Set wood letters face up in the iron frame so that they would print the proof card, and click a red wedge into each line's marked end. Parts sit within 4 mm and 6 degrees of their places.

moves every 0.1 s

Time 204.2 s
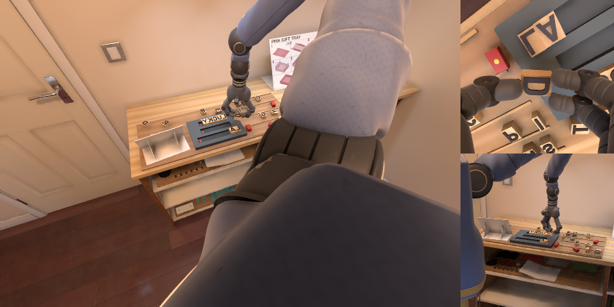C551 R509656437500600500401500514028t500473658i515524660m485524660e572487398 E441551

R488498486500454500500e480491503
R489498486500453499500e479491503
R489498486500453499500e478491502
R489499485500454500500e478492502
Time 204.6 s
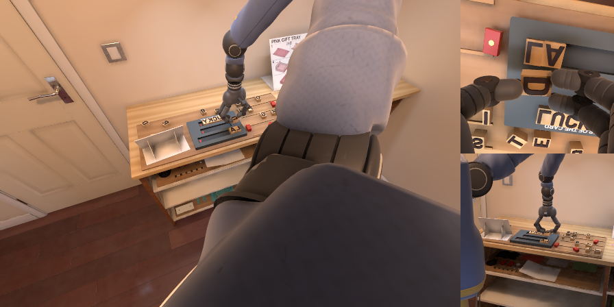C551 R504656432501600500415501447029t500473658i515524660m485524660e562481399 E441551

R489498486500454500500e478491501
R489498486500453500500e478492501
R489499486500453500500e477493501
R489498486500453500500e476492501
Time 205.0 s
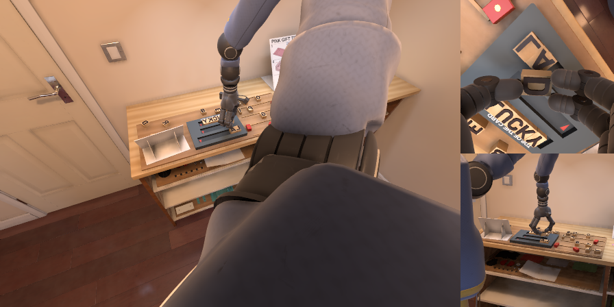C551 R499656426500600500469501405029t500473658i515524660m485524660e552476398 E441551

R490500486500455500500e477495502
R490502487500459500500e479498503
R493507490500468500500e483504506
R495511493500478500500
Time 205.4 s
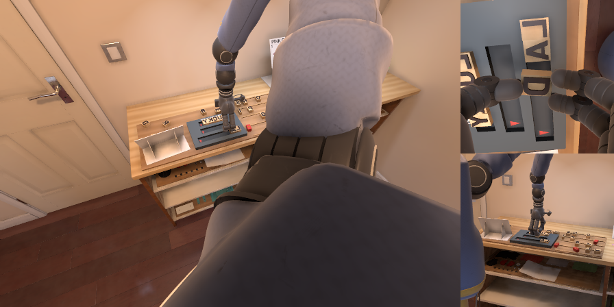C551 R495658422500600500527500404029t500473658i515524660m485524660e542474399 E441551

R498513496500489501500
R500513498
R501508499
R500503499
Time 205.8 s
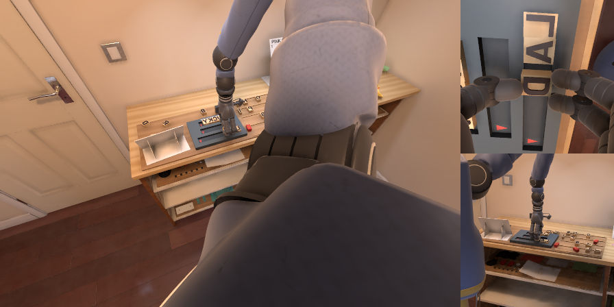C551 R495664421500600500537500407029t500473658i515524660m485524660e541478402 E441551

hold
R500499498
hold
hold
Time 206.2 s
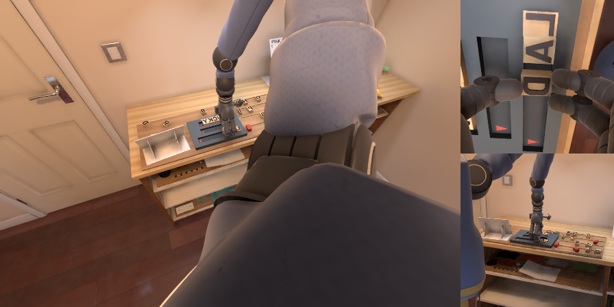C551 R495664421499600500536500407029t500473658i515524660m485524660e541479402 E441551

hold
R502499499500499499500
R504499499
R505499500
R505500500
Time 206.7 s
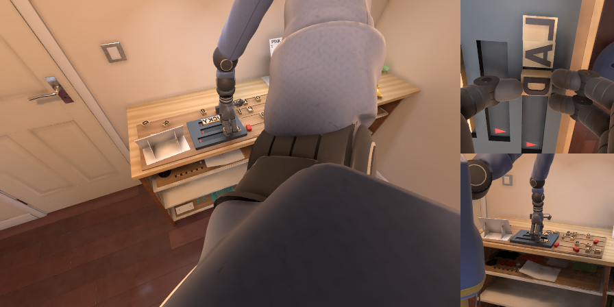C551 R496665421500600500537500407029t500473658i515524660m485524660e541479402 E441551

R503502499
R502503499t500504499i500498500m500496498
R501503499
R501503499
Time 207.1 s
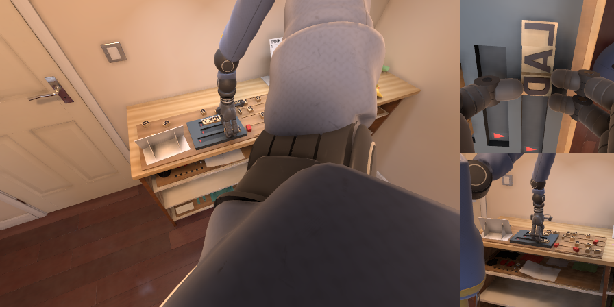C551 R497666421500600500537500407028t500473659i515524660m485524660e541480403 E441551

R501503499
R501503499
hold
hold
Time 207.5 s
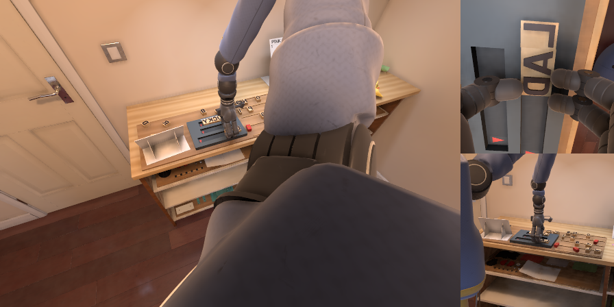C551 R497668422500600500537500407028t500473659i515524660m485524660e541481404 E441551

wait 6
Rt500502499i500499500m500498499
Rt500501500i500499500m500499500
R501498499t500499500i500501500m500501500
R501496499t500497500i500503500m500503500
R501491499t500495500i500505500m500505500
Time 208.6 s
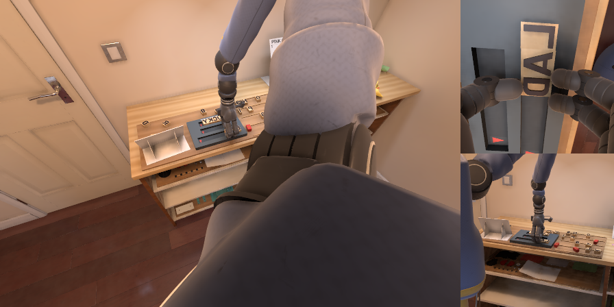C551 R497668422500600500537500407030t500472659i515524660m485524660e541481403 E441551

R502485500500499501500t500496500i500505500m500505500
R509478504500494500500t500498500
R519475510500488500500
R534482519500480500500e508485489
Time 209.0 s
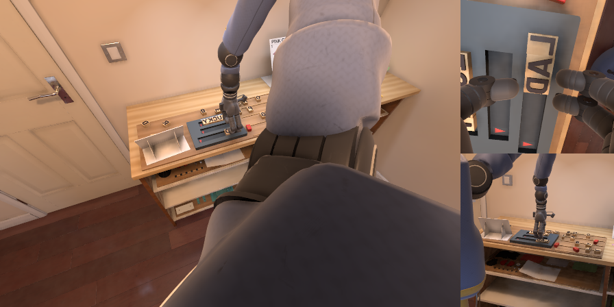C551 R501660424500600500545500411039t500468659i515529660m485529660e545474399 E441551

R546492528500473500500t500501500e506492493
R553497533501469499500e505498497
R554499534501468499500e505501500
R555498533501467500500e503503502
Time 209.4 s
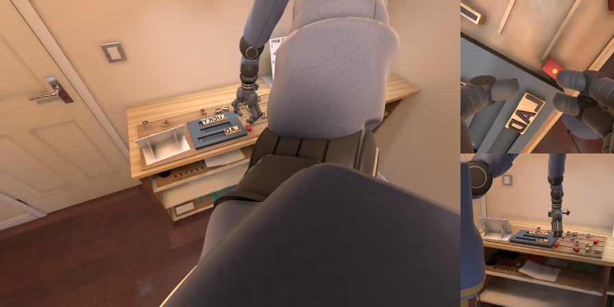C551 R522658438500600500579500438038t500469659i515529660m485529660e547470396 E441551

R556498533500466500500e501507505
R557498534501466499500e499511507
R556500534501467499500e499515510
R552504531501469499500e502520513
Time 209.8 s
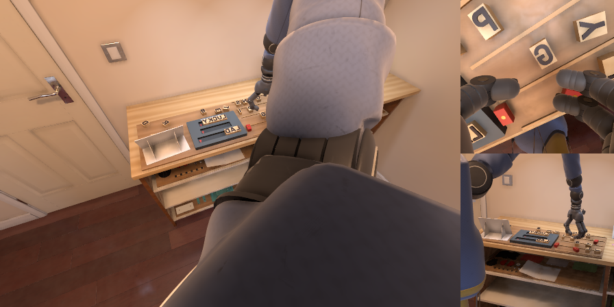C551 R546658453500600500599500484038t500469659i515529660m485529660e546472397 E441551

R548508529501471499500e502525516
R537510522501478500500e502525516
R524509513501486500500e503522513
R512506505501493500500
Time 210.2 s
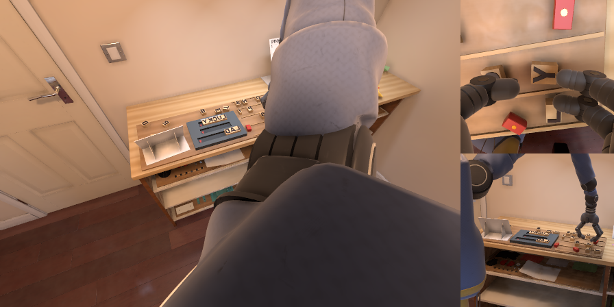C551 R561663462500600500599500517038t500469659i515529660m485529660e546480401 E441551

R504503500
hold
hold
R500501499
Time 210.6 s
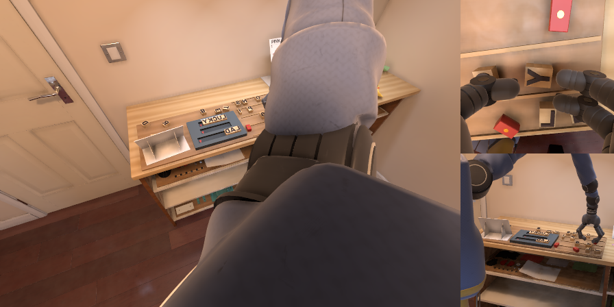C551 R563664463500600500598500519038t500469659i515529660m485529660e547481402 E441551

R501505499500501499500
R502510499500502499500
R501513498
R501511498501501500500
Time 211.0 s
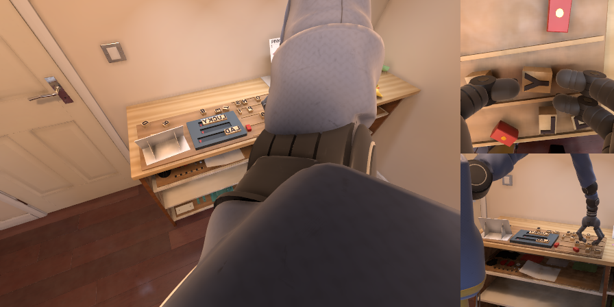C551 R563668463500600500598500517038t500469659i515529660m485529660e548484404 E441551

R501507498
hold
hold
Rt500504500i500496500m500496500
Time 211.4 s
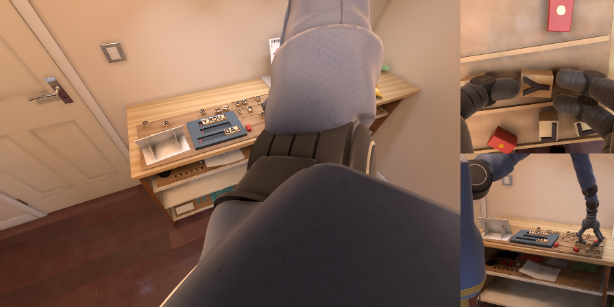C551 R563671463501600501599499517038t500469659i515529660m485529660e548486405 E441551

Rt500505500i500495500m500495500
R500499499i500495500
Rt500503500i500495500m500495500
Rt500499499i500499499m500499500
Rt500501498i500498498m500498499
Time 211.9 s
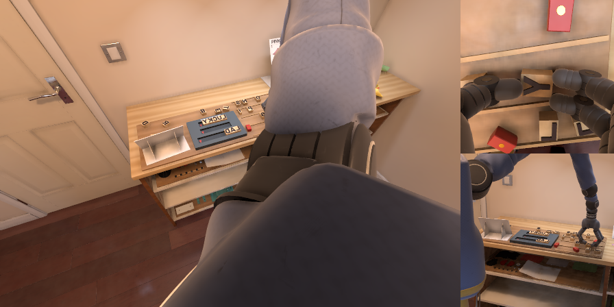C551 R563671463501600501599499517031t500472659i515525660m485525660e548486405 E441551

Rm500499499
Rt500503499i500497499m500498499
Ri500498500
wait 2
R500492499499500501500
R500484498
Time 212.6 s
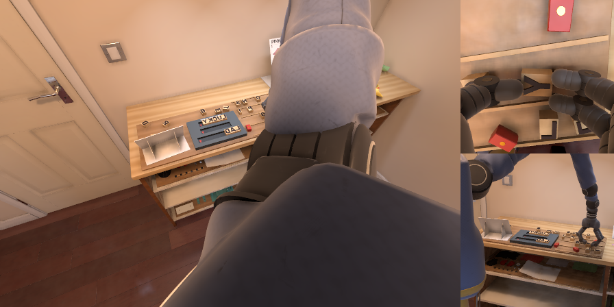C551 R563669463500600500599500517029t500473658i515524660m485524660e549485404 E441551

R498472497500502500500i500498500m500498500
R493464494500504500500
R479470487500510500500t500503499m500497499
R466482478499518500500i500497499
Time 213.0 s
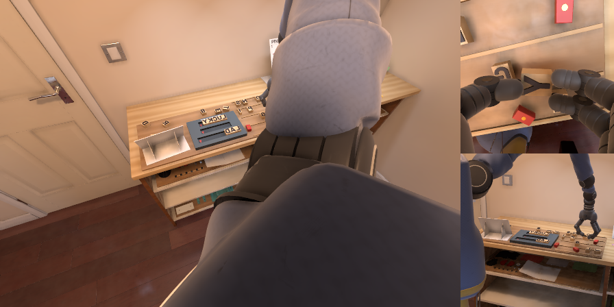C551 R557657459500600500600500505029t500473658i515524660m485524660e547475399 E441551

R454493471499524500500e497492495
R446498467500528500500e497494496
R441499464500530500500e498496498
R440498464499531501500e499499500
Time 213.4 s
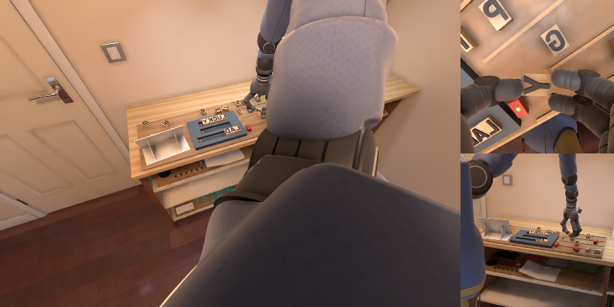C551 R534657446500600500593500464028t500473658i515524660m485524660e546470395 E441551

R441497464499531501500e499502502
R442498464500530501500e498505504
R441498464500530501500e495507506
R442499464499531500500e492510508
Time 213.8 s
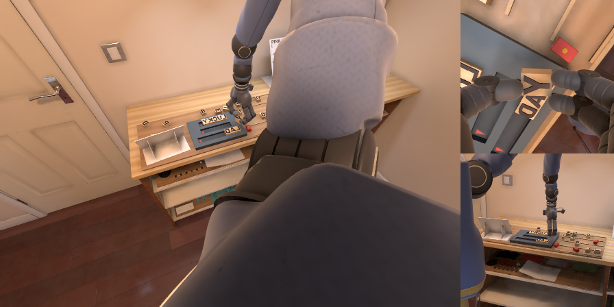C551 R508656431500600500568500427028t500473658i515524660m485524660e544469395 E441551

R445499466499529500500e489512510
R450501469499526501500e487513511
R463506476500519501500
R477511484500513501500
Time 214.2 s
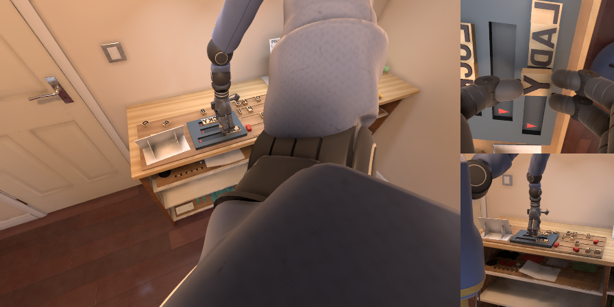C551 R490659420500600500540500408028t500473658i515524660m485524660e538473399 E441551

R490513492
R497513497
R501509499
R500504499
